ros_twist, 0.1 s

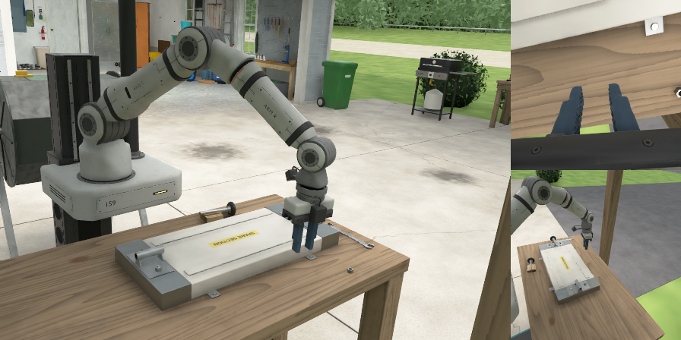R 664 199 84, -4 -2 -100, 18 98 -2, 27. Base. Camera 1263 -532 563, -69 65 -31, 67 74 6

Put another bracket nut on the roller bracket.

twist: {linear: {x: 0.098, y: 0.186, z: -0.054}, angular: {x: 0.08, y: -0.05, z: 1.64}}
gripper: {position: 0.030}
cmd_vel: {linear: {x: 0.000, y: 0.000}, angular: {z: 0.00}}
